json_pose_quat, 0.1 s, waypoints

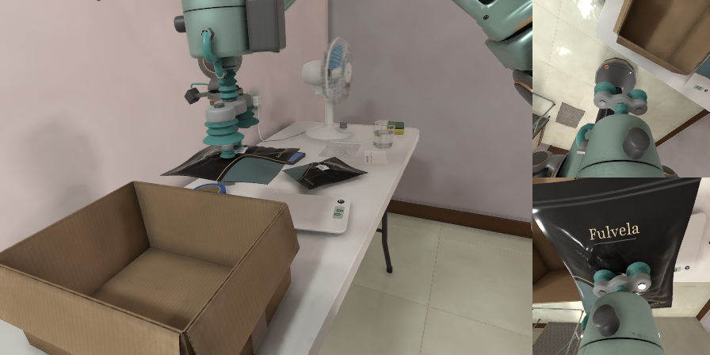R 593 -307 253, -1 1 -100, -4 -100 -1, 0. L 457 42 406, 0 0 -100, 0 -100 0, 40. Camera 362 298 478, 24 -88 -40, -97 -23 -8
{"right": {"position": [0.593, -0.307, 0.253], "rotation": [0.003, -1.000, 0.018, 0.005], "gripper": 0.000}, "left": {"position": [0.457, 0.042, 0.406], "rotation": [0.000, -1.000, 0.000, 0.000], "gripper": 0.040}}

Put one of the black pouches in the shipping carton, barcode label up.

{"right": {"position": [0.639, -0.214, 0.269], "rotation": [0.000, -1.000, 0.000, 0.000]}, "left": {"position": [0.457, 0.042, 0.405]}}
